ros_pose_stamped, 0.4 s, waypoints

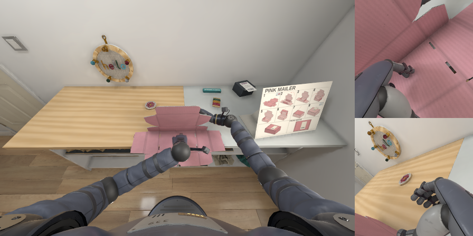R 582 -79 82, -25 93 -28, 97 26 0, 58, tips 19 10 125, 21 83 125, 4 83 125, -13 83 122, -28 85 109. L 423 -29 17, 2 0 -100, -100 1 -2, 96, tips 15 12 123, 24 -106 124, 7 -106 126, -10 -40 66, -21 -39 60. Base. Head 0 50. Camera 126 1 632, 64 0 -77, 0 -100 0
right_pose: {position: {x: 0.5822, y: -0.0787, z: 0.0821}, orientation: {x: -0.487, y: -0.636, z: -0.365, w: 0.474}}
right_gripper: {position: 0.0580}
right_thumb: {thumb_x: 0.0189, thumb_y: 0.0100, thumb_z: 0.1250}
right_index: {index_x: 0.0210, index_y: 0.0829, index_z: 0.1251}
right_middle: {middle_x: 0.0040, middle_y: 0.0830, middle_z: 0.1252}
right_ring: {ring_x: -0.0125, ring_y: 0.0835, ring_z: 0.1217}
right_little: {little_x: -0.0276, little_y: 0.0854, little_z: 0.1091}
left_pose: {position: {x: 0.4225, y: -0.0290, z: 0.0166}, orientation: {x: -0.704, y: 0.710, z: -0.006, w: 0.005}}
left_gripper: {position: 0.0960}
left_thumb: {thumb_x: 0.0151, thumb_y: 0.0121, thumb_z: 0.1230}
left_index: {index_x: 0.0241, index_y: -0.1061, index_z: 0.1241}
left_middle: {middle_x: 0.0065, middle_y: -0.1065, middle_z: 0.1259}
left_ring: {ring_x: -0.0100, ring_y: -0.0402, ring_z: 0.0657}
left_little: {little_x: -0.0212, little_y: -0.0390, little_z: 0.0602}
base: {forward: 0.0000, left: 0.0000, turn_left: 0.000}
head: {pan: 0.001, tilt: 0.873}

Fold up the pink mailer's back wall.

right_pose: {position: {x: 0.5547, y: -0.0797, z: 0.0719}, orientation: {x: -0.502, y: -0.642, z: -0.357, w: 0.457}}
right_gripper: {position: 0.0605}
right_thumb: {thumb_x: 0.0172, thumb_y: 0.0076, thumb_z: 0.1245}
right_index: {index_x: 0.0209, index_y: 0.0831, index_z: 0.1251}
right_middle: {middle_x: 0.0041, middle_y: 0.0827, middle_z: 0.1253}
right_ring: {ring_x: -0.0125, ring_y: 0.0833, ring_z: 0.1217}
right_little: {little_x: -0.0278, little_y: 0.0862, little_z: 0.1090}
left_pose: {position: {x: 0.4216, y: -0.0291, z: 0.0101}, orientation: {x: -0.702, y: 0.712, z: 0.005, w: -0.006}}
left_thumb: {thumb_x: 0.0147, thumb_y: 0.0119, thumb_z: 0.1234}
left_index: {index_x: 0.0236, index_y: -0.1056, index_z: 0.1243}
left_middle: {middle_x: 0.0085, middle_y: -0.1055, middle_z: 0.1259}
left_ring: {ring_x: -0.0100, ring_y: -0.0401, ring_z: 0.0665}
left_little: {little_x: -0.0209, little_y: -0.0388, little_z: 0.0602}
base: {forward: 0.0000, left: 0.0000, turn_left: -0.001}
head: {pan: 0.003, tilt: 0.872}
